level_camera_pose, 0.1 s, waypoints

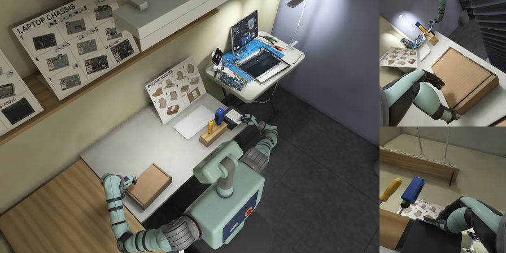R 349 1517 1157, -92 35 18, -23 -85 47, 0, tips 12 38 103, 18 43 104, 6 49 105. L -311 1472 666, -7 99 -8, -60 -10 -79, 58, tips 13 -4 104, 17 -75 105, 4 -75 105. Base. Camera 1597, 1 81 59, 100 -1 0
R587879539408535518477415547000t500500500i500500500m500500500 L422868416493599492440490421058t500500500i500500500m500500500 B500500500

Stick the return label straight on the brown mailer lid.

R590872539409536518476415547000t507535476i498476484m498484491 L422868417494599492440490421059 B500501500
